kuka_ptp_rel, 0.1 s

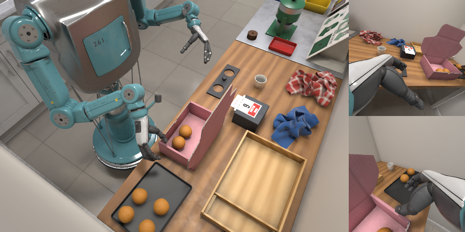R joints 25 13 -38 108 -23 -95 119, 530 -164 120, 61 23 -76, 30 -95 -5, 56, tips 15 12 124, 21 83 125, 4 82 125. L joints -16 14 35 128 70 -76 25, 347 286 145, 15 -81 -57, -96 -26 13, 96, tips 15 12 123, 21 -106 124, 4 -106 125. Torso joints 362. Base. Camera 827 -439 909, -36 43 -82, 78 63 -1

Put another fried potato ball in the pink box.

R: PTP_REL {A1 -0.41, A2 -0.64, A3 0.87, A4 -0.85, A5 -2.22, A6 -1.03, A7 2.36}
R: GRIP(56.6)
